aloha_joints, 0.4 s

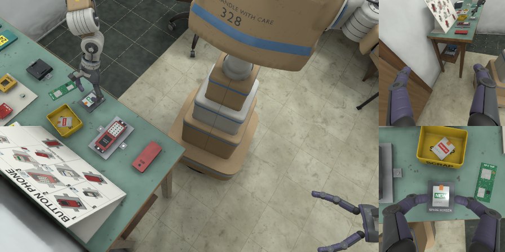R joints 87 71 -118 106 -41 -28 -137, 404 -468 44, 41 -11 -91, -27 -96 0, 46, tips 0 -32 130, 0 31 131. L joints 86 51 -108 39 -36 74 122, 520 387 213, 30 -84 -45, -95 -26 -15, 126, tips 0 75 146, 0 -74 147. Torso joints 553. Base. Camera 741 45 951, -40 -11 -91, -41 91 7
[1.505, 0.896, -1.893, 0.688, -0.624, 1.300, 2.128, 1.00, 0.000, 0.075, 0.146, 0.000, -0.074, 0.147, 1.523, 1.235, -2.061, 1.853, -0.724, -0.483, -2.392, 0.36, 0.000, -0.032, 0.130, 0.000, 0.031, 0.131, 0.553, 0.000, 0.000, 0.000]

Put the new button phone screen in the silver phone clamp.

[1.505, 0.896, -1.893, 0.688, -0.624, 1.300, 2.128, 1.00, 0.000, 0.075, 0.146, 0.000, -0.074, 0.147, 1.483, 1.211, -2.069, 1.825, -0.675, -0.492, -2.403, 0.36, 0.000, -0.031, 0.130, 0.000, 0.031, 0.131, 0.553, 0.000, 0.000, 0.000]
